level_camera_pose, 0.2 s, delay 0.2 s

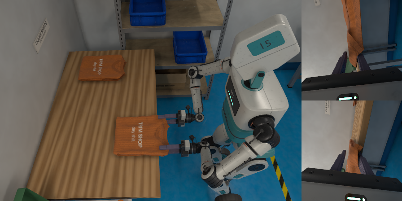R 34 1294 927, -100 3 -1, 3 100 0, 45. L 38 1294 703, -100 4 -1, 4 100 0, 35. Base. Camera 2071, -2 76 64, 100 2 0
R508824482400503499503600500045 L509824426400504499504600500035 B500500500

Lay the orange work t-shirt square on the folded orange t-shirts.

R508826482400503499503600499000 L509826426400503499503600500000
